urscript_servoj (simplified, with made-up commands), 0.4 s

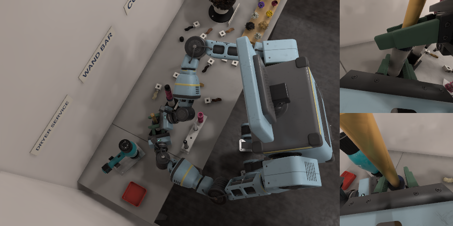R joints 116 20 -115 102 -159 72 109, 628 -70 147, 86 0 -51, -1 -100 -1, 41. L joints 70 9 -49 59 -70 48 -80, 604 -75 88, 15 -96 -24, -99 -15 1, 33. Torso joints 420. Base. Camera 397 405 1719, 8 -31 -95, -100 3 -9
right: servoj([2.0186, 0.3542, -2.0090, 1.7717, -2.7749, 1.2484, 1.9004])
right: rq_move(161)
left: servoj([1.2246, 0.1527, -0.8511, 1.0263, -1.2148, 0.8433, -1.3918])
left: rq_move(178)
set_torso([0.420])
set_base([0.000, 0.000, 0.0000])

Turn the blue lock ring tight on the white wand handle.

right: servoj([2.0102, 0.3379, -1.9978, 1.7912, -2.7757, 1.2875, 1.9068])
left: servoj([1.2228, 0.1574, -0.8515, 1.0357, -1.2149, 0.8421, -1.3858])
left: rq_move(201)
set_base([0.000, 0.000, -0.0001])
